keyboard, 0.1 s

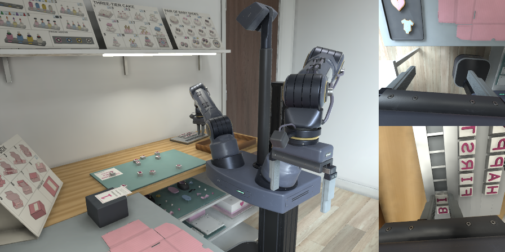R 66 505 1849, 0 100 0, -75 0 66, 25. L 225 286 518, 0 100 0, -58 0 82, 110. Base. Camera 1339, -1 23 97, 100 4 0

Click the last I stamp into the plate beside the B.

R> z11
